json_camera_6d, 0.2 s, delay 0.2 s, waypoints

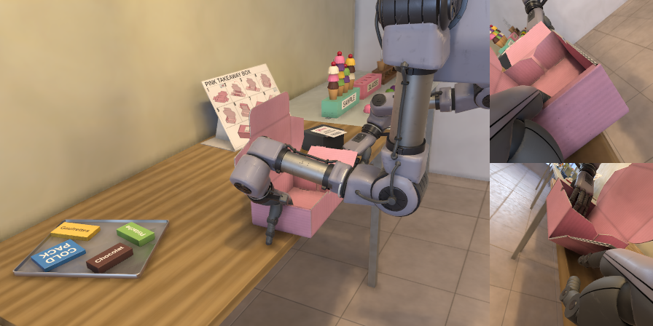R 361 39 1459, -8 96 27, -83 9 -55, 0, tips 33 74 98, 29 132 109, 5 38 70, -11 35 64, -26 34 58. L 91 170 1158, 7 91 40, -52 37 -77, 96, tips 15 12 123, 26 -106 124, 5 -108 125, -16 -107 122, -40 -101 104. Base. Camera 1387, -6 -93 -37
{"right": {"position": [0.361, 0.039, 1.459], "rotation": [0.555, 0.271, -0.786, -0.828, 0.091, -0.553], "gripper": 0.000, "thumb": [0.033, 0.074, 0.098], "index": [0.029, 0.132, 0.109], "middle": [0.005, 0.038, 0.070], "ring": [-0.011, 0.035, 0.064], "little": [-0.026, 0.034, 0.058]}, "left": {"position": [0.091, 0.170, 1.158], "rotation": [0.850, 0.158, -0.503, -0.523, 0.375, -0.766], "gripper": 0.096, "thumb": [0.015, 0.012, 0.123], "index": [0.026, -0.106, 0.124], "middle": [0.005, -0.108, 0.125], "ring": [-0.016, -0.107, 0.122], "little": [-0.040, -0.101, 0.104]}, "base": [0.000, 0.000, 0.000]}

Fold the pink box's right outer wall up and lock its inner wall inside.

{"right": {"position": [0.347, 0.015, 1.465], "rotation": [0.671, 0.207, -0.712, -0.708, -0.105, -0.698], "gripper": 0.051, "thumb": [0.015, 0.014, 0.124], "index": [0.023, 0.080, 0.125], "middle": [0.005, 0.080, 0.125], "ring": [-0.014, 0.079, 0.122], "little": [-0.034, 0.076, 0.110]}, "left": {"position": [0.093, 0.179, 1.162], "rotation": [0.855, 0.142, -0.499, -0.516, 0.336, -0.788], "gripper": 0.096, "thumb": [0.015, 0.013, 0.123], "index": [0.026, -0.107, 0.124], "middle": [0.005, -0.108, 0.127], "ring": [-0.016, -0.107, 0.122], "little": [-0.040, -0.102, 0.103]}, "base": [0.000, 0.000, 0.000]}
